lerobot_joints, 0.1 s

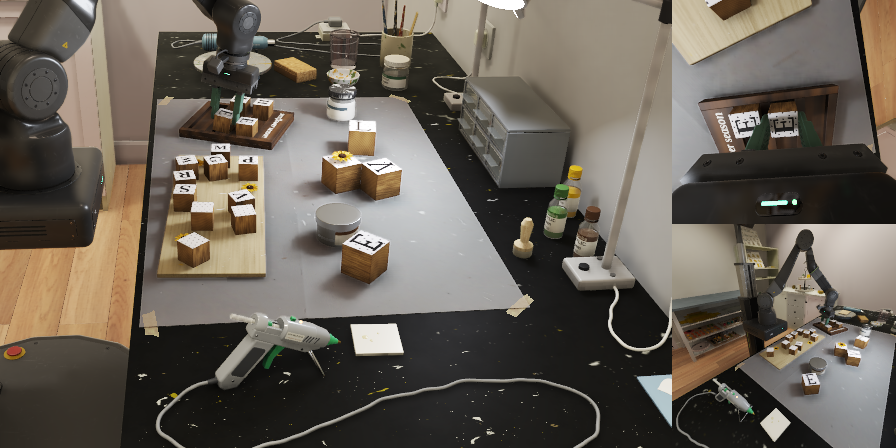R joints -42 44 93 10 46 -33, 417 276 51, -13 6 -99, -92 37 14, 37. Torso joints 416. Base. Camera 371 -1443 764, 15 86 -49, 99 -15 5
{"j1.pos": -42.2, "j2.pos": 43.8, "j3.pos": 93.5, "j4.pos": 10.1, "j5.pos": 46.2, "j6.pos": -33.2, "grip.pos": 34, "t1.pos": 415.6, "forward.pos": 0.0, "left.pos": 0.0, "turn_left.pos": 0.0}

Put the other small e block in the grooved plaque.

{"j1.pos": -43.9, "j2.pos": 43.4, "j3.pos": 95.8, "j4.pos": 5.6, "j5.pos": 42.4, "j6.pos": -28.5, "grip.pos": 25, "t1.pos": 415.6, "forward.pos": -0.2, "left.pos": 0.2, "turn_left.pos": 0.0}
